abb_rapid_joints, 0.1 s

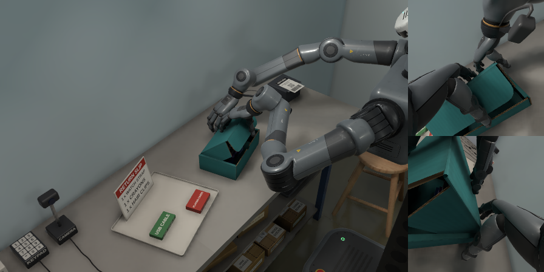R joints 94 7 -137 37 13 35 107, 665 135 61, 1 1 -100, 34 94 1, 90, tips 17 -7 124, 28 99 124, 6 100 125, -17 100 121. L joints 40 65 -53 126 32 -80 80, 558 187 129, 2 1 -100, -98 -20 -2, 96, tips 17 10 123, 29 -107 123, 6 -108 124, -18 -107 121. Torso joints 658. Camera -162 1241 1165, 50 -58 -64, -78 -62 -4
T_ROB_R: MoveAbsJ [93.8,7.3,-136.9,37.0,12.7,35.5,107.3], vmax, fine, tool0;
T_ROB_R: g_MoveTo 89.9;
T_ROB_R: Set_thumb [16.9,-6.8,123.7];
T_ROB_R: Set_index [28.4,99.1,124.4];
T_ROB_R: Set_middle [5.6,100.1,124.8];
T_ROB_R: Set_ring [-17.3,99.7,120.8];
T_ROB_L: MoveAbsJ [40.3,65.3,-53.5,125.9,31.9,-80.4,79.8], vmax, fine, tool0;
T_ROB_L: g_MoveTo 96.0;
T_ROB_L: Set_thumb [16.7,10.4,122.6];
T_ROB_L: Set_index [29.2,-107.3,123.0];
T_ROB_L: Set_middle [5.6,-108.1,124.1];
T_ROB_L: Set_ring [-18.0,-107.1,121.0];
Set_torso [658.4];

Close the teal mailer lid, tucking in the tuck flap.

T_ROB_R: MoveAbsJ [93.5,7.1,-136.8,36.6,12.7,36.0,106.9], vmax, fine, tool0;
T_ROB_R: g_MoveTo 89.7;
T_ROB_R: Set_thumb [17.0,-6.1,123.8];
T_ROB_R: Set_index [28.5,98.9,124.7];
T_ROB_R: Set_middle [5.6,100.2,124.8];
T_ROB_R: Set_ring [-17.0,99.8,120.8];
T_ROB_L: MoveAbsJ [40.5,65.0,-53.4,125.0,33.3,-80.3,79.3], vmax, fine, tool0;
T_ROB_L: g_MoveTo 86.6;
T_ROB_L: Set_thumb [18.1,4.5,124.7];
T_ROB_L: Set_index [29.5,-105.6,123.1];
T_ROB_L: Set_middle [5.6,-107.4,124.6];
T_ROB_L: Set_ring [-17.7,-107.1,121.0];
